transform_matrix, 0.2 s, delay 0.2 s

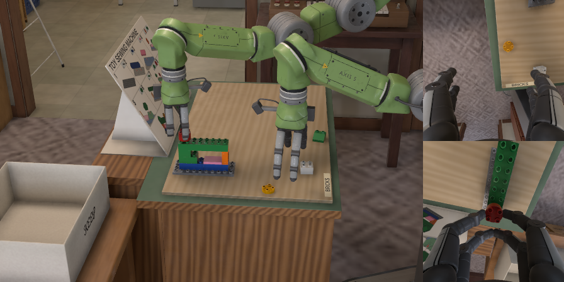R 684 -163 120, 0 0 -100, 14 99 0, 25, tips 19 -19 146, 18 22 146, -18 5 141, -18 -5 141. L 468 72 135, 0 0 -100, -51 -86 0, 126, tips 18 74 147, 18 -74 147, -18 -74 147, -18 74 147. Base. Camera 968 1285 891, -22 -85 -48, -97 26 -2
right matrix: -0.990 0.140 -0.003 0.684 0.140 0.990 0.001 -0.163 0.003 0.001 -1.000 0.120; gripper: 0.025; thumb: 0.019 -0.019 0.146; index: 0.018 0.022 0.146; middle: -0.018 0.005 0.141; ring: -0.018 -0.005 0.141
left matrix: 0.862 -0.506 -0.001 0.468 -0.506 -0.862 0.000 0.072 -0.001 0.001 -1.000 0.135; gripper: 0.126; thumb: 0.018 0.074 0.147; index: 0.018 -0.074 0.147; middle: -0.018 -0.074 0.147; ring: -0.018 0.074 0.147
base: 0.000 0.000 0.000

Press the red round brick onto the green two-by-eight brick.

right matrix: -0.991 0.133 0.003 0.685 0.133 0.991 0.004 -0.161 -0.003 0.004 -1.000 0.117; gripper: 0.010; thumb: 0.019 0.012 0.131; index: 0.016 -0.022 0.121; middle: -0.018 -0.020 0.124; ring: -0.018 0.018 0.125
left matrix: 0.862 -0.506 -0.001 0.468 -0.506 -0.862 -0.001 0.072 0.000 0.002 -1.000 0.135
